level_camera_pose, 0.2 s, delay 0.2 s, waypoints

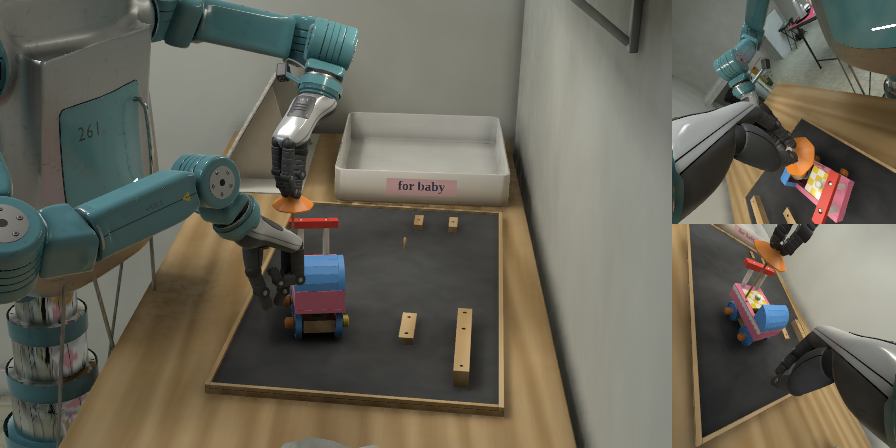R -79 662 1392, 0 100 0, 84 0 54, 0, tips 15 37 125, 16 56 125, 6 44 74. L -57 561 1564, 1 100 -1, 42 0 91, 2, tips 15 -37 125, 24 -55 126, 6 -54 126. Base. Camera 791, 0 37 93, 100 -1 0
R480665598500600500584500554000t500500500i500500500m500500500 L486640641501600499542500591002t500500500i500500500m500500500 B500500500

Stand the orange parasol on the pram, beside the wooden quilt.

Rt501500500i499501501 L486641641502600497541502591000t501492497i499505499m501504498
